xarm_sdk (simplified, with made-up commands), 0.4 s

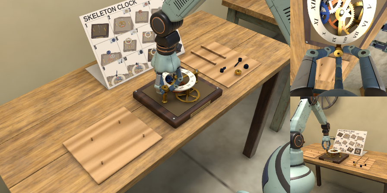R 446 -70 105, 1 0 -100, -88 48 0, 26, tips 0 -21 146, 18 11 146, -18 11 147. Base. Camera 60 620 758, 42 -62 -66, -84 -54 -3
arm.set_servo_cartesian([446.3, -69.9, 105.4, -179.8, 0.2, -118.6])
arm.set_gripper_position(153)
arm.move_thumb(0.0, -20.5, 146.4)
arm.move_index(17.8, 10.7, 146.4)
arm.move_middle(-18.2, 10.5, 146.7)
base.move(0.0, 0.0, 0.0)

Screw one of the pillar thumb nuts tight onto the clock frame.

arm.set_servo_cartesian([445.7, -69.2, 105.4, -179.9, 0.2, -112.0])
arm.set_gripper_position(39)
arm.move_thumb(0.0, -14.2, 145.0)
arm.move_index(10.2, 5.8, 144.0)
arm.move_middle(-9.6, 6.4, 144.2)
base.move(-0.1, 0.0, 0.0)
